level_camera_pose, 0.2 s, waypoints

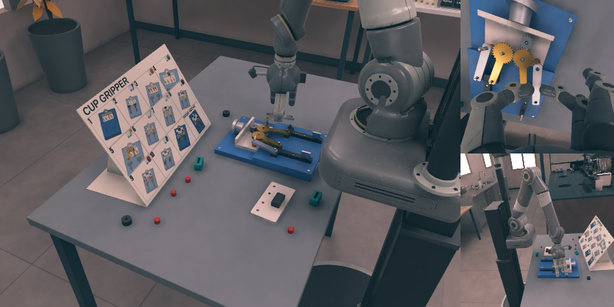R 158 664 1051, 0 100 0, 20 0 98, 8, tips 0 -18 158, 30 95 176, 0 14 161, -30 96 176. Base. Camera 750, 0 61 79, 100 0 0
R539666513500600500520500598008t500500500i500500500m500500500r500500500 B500500500

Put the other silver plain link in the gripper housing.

R539667513500600500520500598000t500508496m500488494
